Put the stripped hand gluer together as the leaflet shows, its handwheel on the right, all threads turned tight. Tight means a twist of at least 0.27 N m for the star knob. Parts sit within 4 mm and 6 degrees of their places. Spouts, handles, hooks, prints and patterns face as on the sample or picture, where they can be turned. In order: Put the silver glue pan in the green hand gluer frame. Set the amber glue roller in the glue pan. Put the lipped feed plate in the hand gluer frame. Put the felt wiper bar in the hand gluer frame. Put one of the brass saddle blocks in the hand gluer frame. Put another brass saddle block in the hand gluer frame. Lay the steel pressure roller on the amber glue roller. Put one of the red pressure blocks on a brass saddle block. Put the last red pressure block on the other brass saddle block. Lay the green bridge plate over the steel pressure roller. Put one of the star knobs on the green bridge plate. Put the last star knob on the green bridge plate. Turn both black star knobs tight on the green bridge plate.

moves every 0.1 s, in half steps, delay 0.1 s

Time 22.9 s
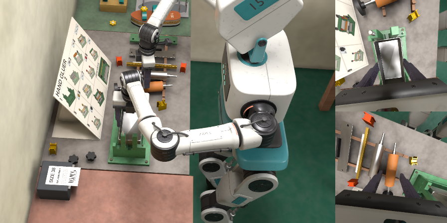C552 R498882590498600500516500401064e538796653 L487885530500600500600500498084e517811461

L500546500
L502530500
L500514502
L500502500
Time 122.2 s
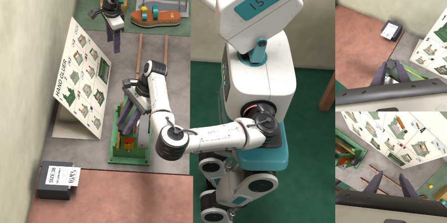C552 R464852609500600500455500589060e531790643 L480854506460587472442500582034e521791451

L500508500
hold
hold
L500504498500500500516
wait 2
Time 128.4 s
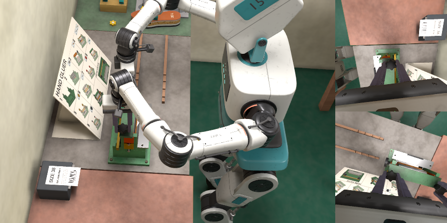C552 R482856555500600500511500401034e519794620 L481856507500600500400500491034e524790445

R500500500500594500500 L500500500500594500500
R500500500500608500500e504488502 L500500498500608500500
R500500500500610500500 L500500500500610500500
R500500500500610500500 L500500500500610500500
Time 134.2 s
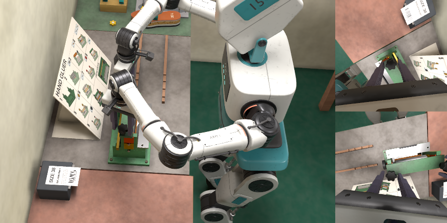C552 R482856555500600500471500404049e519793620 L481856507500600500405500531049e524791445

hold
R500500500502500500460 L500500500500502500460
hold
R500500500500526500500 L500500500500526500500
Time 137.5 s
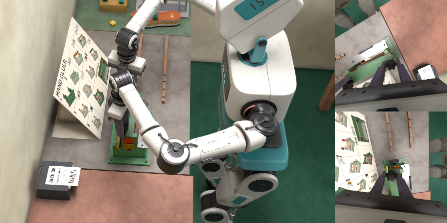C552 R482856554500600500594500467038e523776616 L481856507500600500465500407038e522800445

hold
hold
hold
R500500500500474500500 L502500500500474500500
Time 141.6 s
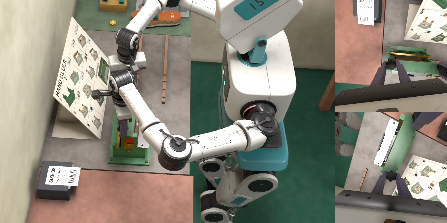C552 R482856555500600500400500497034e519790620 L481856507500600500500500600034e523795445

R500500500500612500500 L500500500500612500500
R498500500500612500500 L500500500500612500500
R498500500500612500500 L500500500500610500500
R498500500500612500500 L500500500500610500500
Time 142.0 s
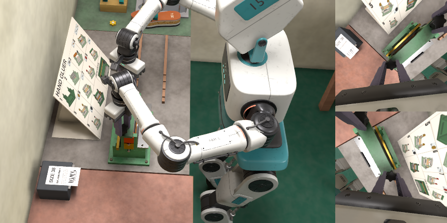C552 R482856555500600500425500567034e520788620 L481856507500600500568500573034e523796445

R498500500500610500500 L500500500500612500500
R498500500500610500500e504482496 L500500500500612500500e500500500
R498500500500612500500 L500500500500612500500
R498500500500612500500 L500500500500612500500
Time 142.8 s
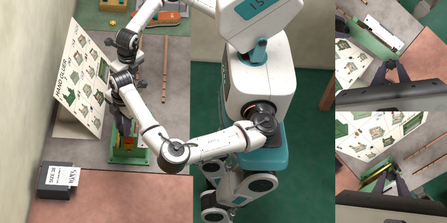C552 R482856555500600500577500564034e521782618 L481856507500600500562500422034e522799445

R498500502500612500500 L500500500500612500500
R498500502500612500500 L500500500500612500500
R500500502500586500500 L500500500500586500500
R500500502500540500500 L500500500500540500500
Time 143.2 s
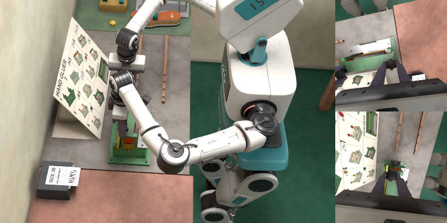C552 R482857555500600500599500484034e522777617 L481856507500600500482500402034e522800445

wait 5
L500502500
hold
hold
R500500502500500500515 L500502500500500500515
hold
hold
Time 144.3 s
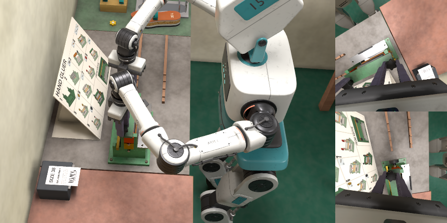C552 R482857555500600500594500466034e523776616 L481856507500600500465500406034e522800445

hold
hold
hold
R500500498500474500500 L500500500500476500500
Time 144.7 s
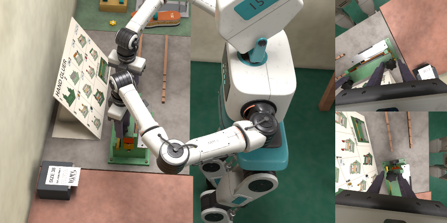C552 R482857555500600500594500467049e523776617 L481857507500600500465500406049e522800445

R500500498500430500500 L500500500500432500500e502492498
R500500500500400500500 L500500500500402500500
R500500500500392500500 L498498500500392500500
R500500500500392500500 L500500500500390500500
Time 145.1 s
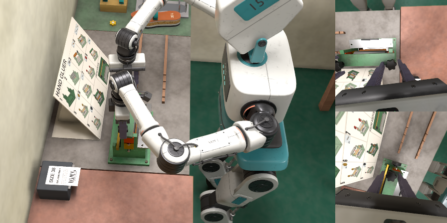C552 R482856555500600500597500522049e522779617 L481857507500600500520500402049e522799445

R498500500500392500500e497512506 L500500500500392500500
R500500500500392500500 L500500500500392500500
R500500500500392500500 L500500500500390500500
R500502500500392500500 L500500500500392500500
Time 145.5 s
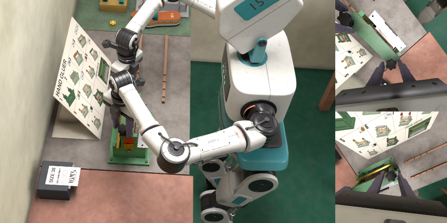C552 R482856555500600500549500587049e521782618 L481857507500600500586500449049e522798445

R500500500500392500500 L500500500500392500500
R500500500500390500500 L500500500500390500500e502490498
R500500500500390500500 L500500500500392500500
R500502500498392500500 L500500500500392500500
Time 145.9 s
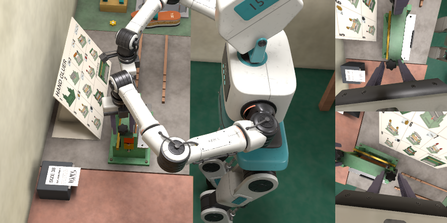C552 R482856555500600500468500595049e520786619 L481857507500600500595500530049e523797445

R500500500500392500500e498510502 L500500500500392500500
R500500500500392500500 L500500500500392500500
R500500498500392500500 L500500500500390500500
R500500500500392500500 L500500500500390500500
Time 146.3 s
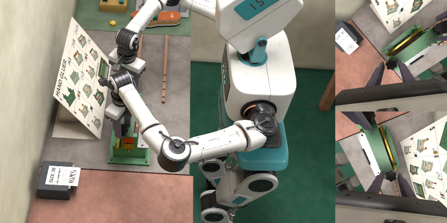C552 R482857555500600500408500540049e520789620 L481857507501600500542499591049e523796445

R500500500500390500500 L500500500500392500500
R500502500500390500500e500504500 L500500500500392500500e502486498
R500500500500392500500 L500500500500392500500
R500498500500418500460 L500498500500416500460
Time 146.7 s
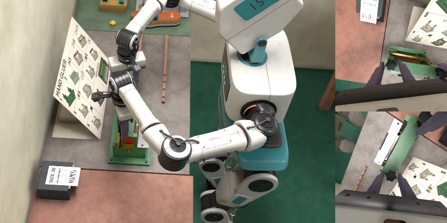C552 R482857555500600500409500458049e519791620 L481857507500600501460499592049e523794445

R500500500500460500460 L500500500500460500460
R500500500500490500460 L500500500500492500460
hold
R500500500500502500490 L500500500500500500460
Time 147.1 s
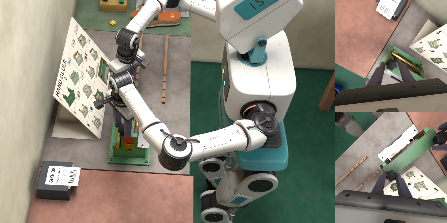C552 R482857555500600500424500434035e519792620 L481857507500600501437499577037e523793444

R500500500500500500490 L500500500500500500490
R500500500500526500490 L500500500498526500490
R500500500500570500500 L500500500500570500490
R500500500500598500500 L500500500500598500500
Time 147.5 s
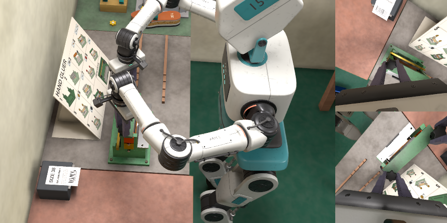C552 R482857555500600500415500447034e519792620 L481857507500600501449499586034e523794445

R500500500500608500500 L500500500500606500500
R500500500500608500500 L500500500500608500500
R500500500500608500500e502484496 L500500500500610502500
R498500500500610500500 L500500500500610502500
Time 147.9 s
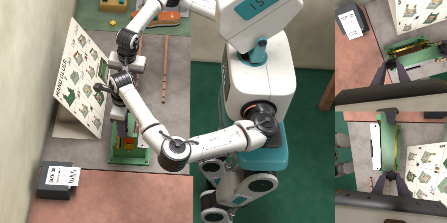C552 R482857555500600500403500526034e519790620 L481857507500600501528499596034e523796445

R498500500500610500500 L500500500500608502500
R498500500500608500500 L500500500500608502500
R498500500500608500500 L500500500500608502500
R498500500500608500500 L500500500500608502500e502498496
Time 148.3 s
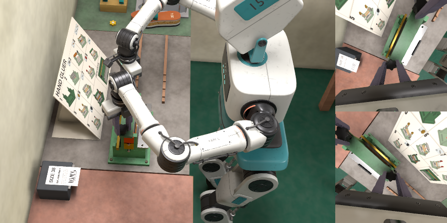C552 R482857555500600500464500593034e520787619 L481857507501600500594499534034e522798445

R498500500500608500500 L500500500502610502500
R498500500500610500500e504482496 L500500500502610502500
R498500500500610500500 L500500500502608500500
R498500502500608500500 L500500500502608500500
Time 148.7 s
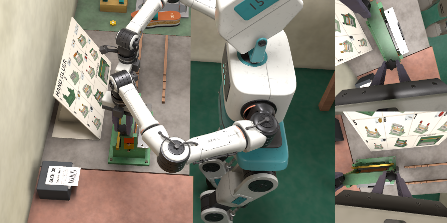C552 R482857555500600500536500593034e521784619 L481857507501600500592499462034e522798445

R498500502500608500500 L500500500502608500500
R498500502500610500500 L500500500502608500500
R498500502500610500500 L500502500502608500500
R498500502500608500500e507478495 L500502500502610500500
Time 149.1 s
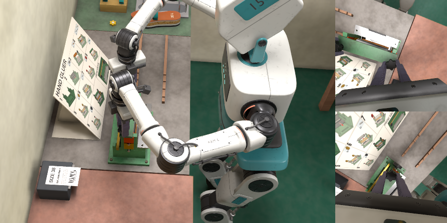C552 R482857554500600500593500536034e521781618 L481857507500600500534500406034e522799445

R498500502500608500500 L500502500502610500500
R500500502500584500500 L500502500502584500500
R500500502500540500500 L500500500502538498500
hold
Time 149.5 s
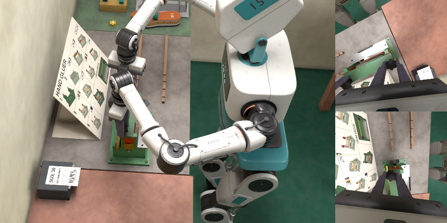C552 R482857554500600500595500468034e523777616 L481857507500600500466500406034e522800445

hold
R500500502500500500515 L500500500502500498515
hold
hold
hold
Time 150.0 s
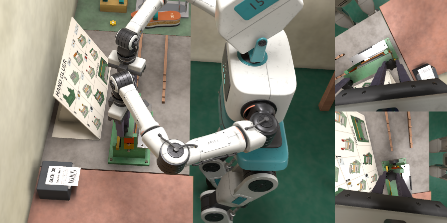C552 R482857554500600500594500467034e523777616 L481857507500600500465500406039e522800445

hold
L500500500500500500500
R500500500500492500500 L500500500500492500500
R500500500500452500500 L500500500500454500500
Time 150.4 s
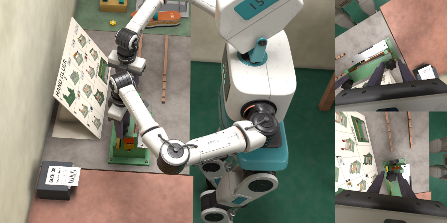C552 R482857555500600500594500467049e523777617 L481857507500600500465500406049e522800445

R500500500500412500500 L500500502500412500500
R500502500500394500500 L500500500500396500500
R500502500500392500500 L500500500500392500500e502490498
R500500500500392500500 L500500500500390500500
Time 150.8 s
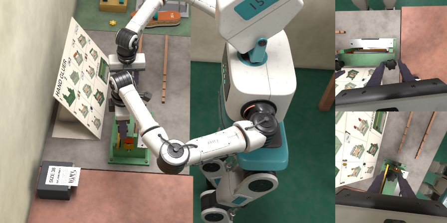C552 R482857555500600500597500523049e522780618 L481857507500600500520500402049e522800445

R500500500500392500500 L500500500500392500500
R500500500500392500500 L500500500500392500500
R500500500500392500500e498508502 L500500500500392500500
R500500500500390500500 L500500500500392500500
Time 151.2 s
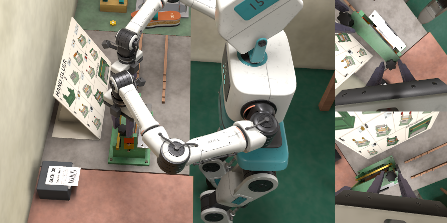C552 R482857555500600500549500587049e521784619 L481857507500600500586500450049e523798445

R500500500500390500500 L500500500500390500500
R500500500498392500500 L500500500502390500500
R500500500498392500500 L500500500502392500500e502488498
R500500500500392500500 L500500500500392500500
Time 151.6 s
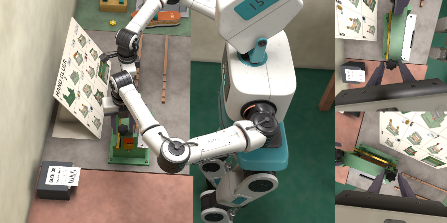C552 R482857555500600500467500595049e520787619 L481857507500600500595500531049e523798445

R500500500500392500500 L500500500500392500500
R500500498500392500500 L500500500500392500500
R498500500500392500500e498508500 L500500500500392500500
R500500500500390500500 L500500502500392500500
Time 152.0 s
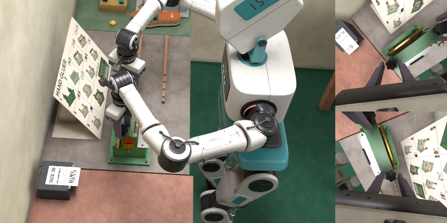C552 R482857555500600500404500529049e519790620 L481857507500600500531500595049e523795444

R500502500500390500500 L500500500500390500500
R500502500500392500500 L500500500500390500500
R500498500500400500460 L500500500500400500460
R502500500500438500460 L500500500500438500460
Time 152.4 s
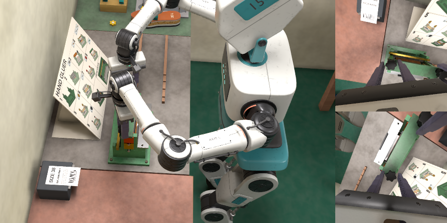C552 R482857555500600500414500449049e519793620 L481857507500600500451500587049e523794445

R500500500500478500460 L500500500500478500460
hold
R500500500500502500460 L500500498500502500460
R500500500500502500490 L500500500500502500490
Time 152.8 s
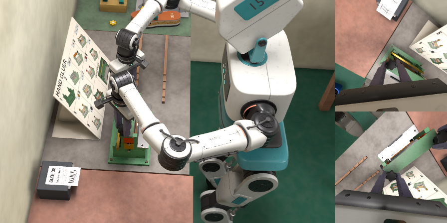C552 R482857555500600500425500434035e519793620 L481857507500600500436500577035e523794445

R500500500500508500490 L500500500500508500490
R500500500500548500490e502486498 L500500500500548500490
R500500500500590500500 L500500500500590500500
R500500500500608500500 L500500500500608500500
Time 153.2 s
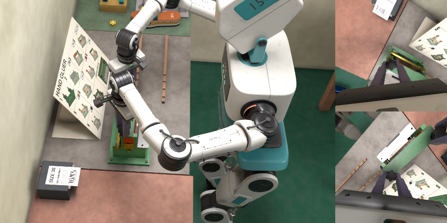C552 R482857555500600500415500447034e519792620 L481857507500600500449500586034e523794445

R500500500500612500500 L500500500500612500500
R500500500500612500500 L500500500500612500500e500500500
R498500500500612500500 L500500500500612500500
R498500500500612500500 L500500500500612500500
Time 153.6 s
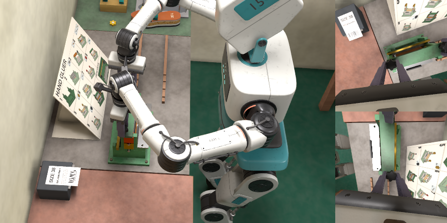C552 R482857555500600500404500529034e519789620 L481857507500600500531500595034e523796445

R498500500500612500500 L500500500500612500500
R498500500500612500500 L500500500500612500500
R498500500500612500500 L500500500500612500500
R498500500500612500500e505480494 L500500500500612500500
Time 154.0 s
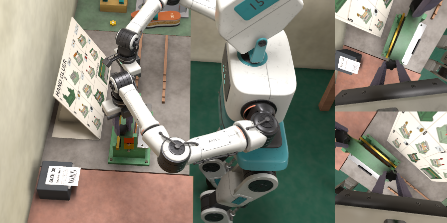C552 R482857555500600500459500591034e520787620 L481857507500600500592500539034e523797445

R498500500500612500500 L500500500500612500500
R498500500500612500500 L500500500500612500500
R498500502500612500500 L500500500500612500500e500498500
R498500502500612500500 L500500500500612500500
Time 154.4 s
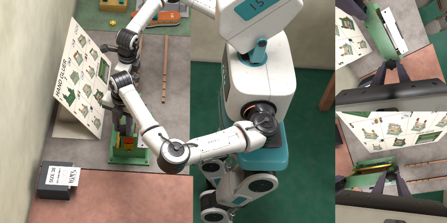C552 R482857555500600500543500590034e521784619 L481857507500600500589500455034e522799445

R498500502500610500500 L500500500500610500500
R498500502500594500500 L500500500500594500500
R498500502500574500500 L500500500500572500500
R498500502500544500500 L500500500500540500500
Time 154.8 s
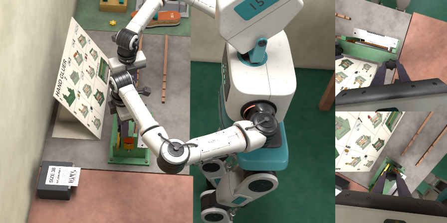C552 R482857554500600500594500533034e522781618 L481857507500600500530500404034e522799445

hold
hold
L500500500500546500500
L500500500502586500500
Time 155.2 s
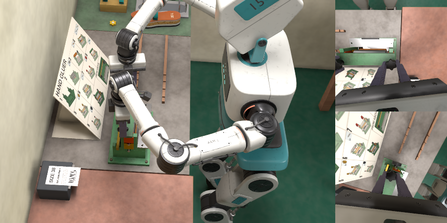C552 R482857554500600500599500517034e522780618 L481857507500600500512500401034e522799445

L500500500502560500500
L500500500500520500500
hold
hold
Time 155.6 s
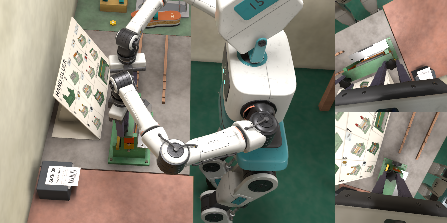C552 R482857554500600500599500516034e522780618 L481857507500600500471500404034e522800445

L500500500502546500500
L500500500502586500500
L500500500500560500500
L500500500500520500500
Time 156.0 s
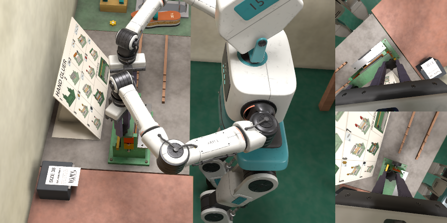C552 R482857554500600500599500516034e522780618 L481857507500600500441500419034e522801445

hold
hold
L500500500502500500515
hold
hold
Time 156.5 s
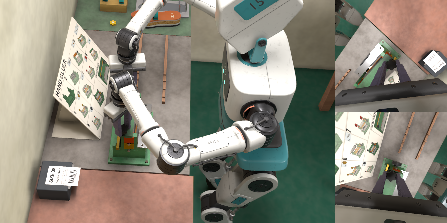C552 R482857554500600500599500515034e522780618 L481857507500600500434500425034e522801445

hold
L500500500500494500500
L500500500500460500500
L500500500500426500500
